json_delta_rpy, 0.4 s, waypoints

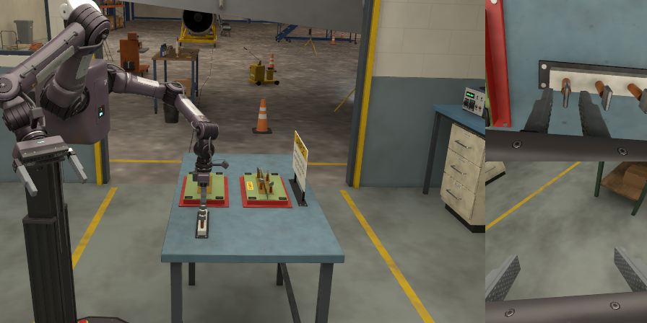R 228 -673 444, 59 -54 -60, -67 -74 1, 110. L 490 126 84, 0 0 -100, 6 -100 0, 30. Base. Camera 653 -1698 853, 0 95 -31, 100 2 3

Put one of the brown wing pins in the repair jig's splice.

{"right": {"position": {"x": -0.2, "y": 0.1, "z": 0.1}, "rotation": {"roll": -0.1, "pitch": -0.1, "yaw": 0.0}}, "left": {"position": {"x": -0.3, "y": -0.2, "z": -9.5}, "rotation": {"roll": 0.0, "pitch": -0.1, "yaw": 0.0}}}
